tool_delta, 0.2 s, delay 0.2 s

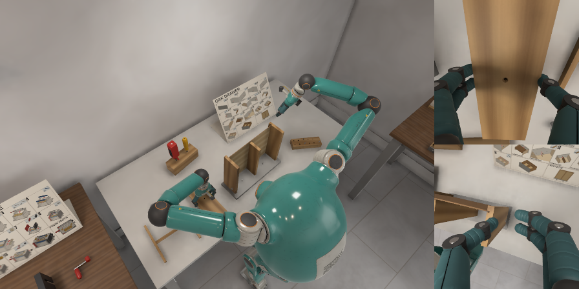R 311 1065 1004, -35 93 8, 54 13 83, 24, tips 0 -21 146, 12 20 146, -12 20 146. L -91 1347 649, 0 100 0, -76 0 -65, 88, tips 0 53 146, 12 -52 147, -12 -52 147. Base. Camera 1403, -1 80 60, 100 2 0

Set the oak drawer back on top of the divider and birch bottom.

R500500500500500500501t500499499i500501500m500501500 L499500494500500500485t500456492i500535495m500536495 B500500500
